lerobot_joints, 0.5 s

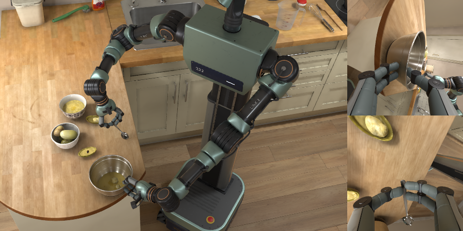R joints -14 55 112 69 -91 -138, 336 -370 75, -12 26 -96, -89 39 22, 2, tips 0 -12 130, 12 8 130, -12 8 131. L joints 46 -16 27 53 -77 79, 573 -134 91, -11 -87 -48, -6 -47 88, 13, tips 0 9 145, 12 -21 146, -12 -22 147. Torso joints 871. Camera 1249 416 1495, -58 -31 -75, -52 86 5
{"right_j1.pos": -13.9, "right_j2.pos": 55.1, "right_j3.pos": 111.6, "right_j4.pos": 69.0, "right_j5.pos": -91.1, "right_j6.pos": -137.8, "right_grip.pos": 2, "right_thumb_x.pos": 0.0, "right_thumb_y.pos": -11.7, "right_thumb_z.pos": 129.6, "right_index_x.pos": 11.5, "right_index_y.pos": 7.7, "right_index_z.pos": 129.9, "right_middle_x.pos": -11.5, "right_middle_y.pos": 7.7, "right_middle_z.pos": 130.6, "left_j1.pos": 45.7, "left_j2.pos": -15.6, "left_j3.pos": 27.4, "left_j4.pos": 52.6, "left_j5.pos": -76.7, "left_j6.pos": 79.2, "left_grip.pos": 10, "left_thumb_x.pos": 0.0, "left_thumb_y.pos": 8.7, "left_thumb_z.pos": 145.4, "left_index_x.pos": 11.5, "left_index_y.pos": -20.7, "left_index_z.pos": 145.9, "left_middle_x.pos": -11.5, "left_middle_y.pos": -21.9, "left_middle_z.pos": 146.6, "t1.pos": 871.2}

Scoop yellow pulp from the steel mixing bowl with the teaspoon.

{"right_j1.pos": -2.5, "right_j2.pos": 47.5, "right_j3.pos": 105.3, "right_j4.pos": 74.3, "right_j5.pos": -101.3, "right_j6.pos": -119.8, "right_grip.pos": 0, "right_thumb_x.pos": 0.0, "right_thumb_y.pos": -9.2, "right_thumb_z.pos": 127.9, "right_index_x.pos": 11.5, "right_index_y.pos": 6.4, "right_index_z.pos": 129.5, "right_middle_x.pos": -11.5, "right_middle_y.pos": 5.1, "right_middle_z.pos": 129.4, "left_j1.pos": 45.6, "left_j2.pos": -15.6, "left_j3.pos": 27.4, "left_j4.pos": 52.9, "left_j5.pos": -76.7, "left_j6.pos": 79.1, "left_grip.pos": 0, "left_thumb_x.pos": 0.0, "left_thumb_y.pos": 3.9, "left_thumb_z.pos": 143.4, "left_index_x.pos": 11.5, "left_index_y.pos": -18.1, "left_index_z.pos": 145.3, "left_middle_x.pos": -11.5, "left_middle_y.pos": -18.5, "left_middle_z.pos": 145.7, "t1.pos": 871.2}
